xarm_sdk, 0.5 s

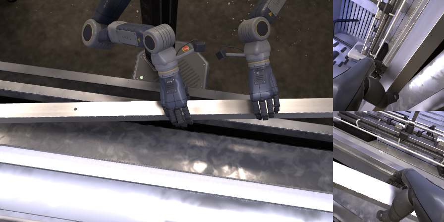R 505 -342 1134, 33 21 -92, 79 -60 14, 71, tips 15 4 124, 21 89 126, 4 90 125, -12 90 122, -27 90 109. L 635 -158 1135, 49 10 -87, -67 67 -30, 45, tips 18 -18 125, 21 -78 125, 5 -77 126, -12 -78 122, -27 -75 109. Camera 722 -597 1988, -28 22 -94, 60 80 1
right.set_servo_cartesian([504.6, -341.5, 1134.0, 171.1, -21.0, 56.1])
right.set_gripper_position(625)
right.move_thumb(15.0, 3.6, 124.1)
right.move_index(21.0, 88.7, 125.7)
right.move_middle(3.7, 89.5, 125.4)
right.move_ring(-12.3, 90.3, 121.7)
right.move_little(-27.4, 89.6, 109.1)
left.set_servo_cartesian([635.0, -157.9, 1134.7, -161.0, 23.3, -127.2])
left.set_gripper_position(395)
left.move_thumb(17.7, -18.2, 124.6)
left.move_index(20.9, -78.3, 125.2)
left.move_middle(4.5, -77.4, 125.5)
left.move_ring(-11.9, -77.6, 121.5)
left.move_little(-27.5, -74.8, 109.1)

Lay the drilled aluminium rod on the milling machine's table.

right.set_servo_cartesian([446.8, -417.7, 1133.1, 174.9, -13.5, 56.0])
right.set_gripper_position(595)
right.move_thumb(14.7, 5.0, 124.5)
right.move_index(20.9, 87.4, 125.8)
right.move_middle(3.8, 88.0, 125.4)
right.move_ring(-12.3, 88.9, 121.7)
right.move_little(-27.3, 89.6, 109.4)
left.set_servo_cartesian([632.4, -157.4, 1144.1, -160.4, 23.3, -127.0])
left.set_gripper_position(263)
left.move_thumb(17.7, -59.2, 108.6)
left.move_index(20.1, -56.2, 120.4)
left.move_middle(4.7, -63.8, 121.6)
left.move_ring(-11.8, -73.2, 120.8)
left.move_little(-27.2, -74.7, 109.0)
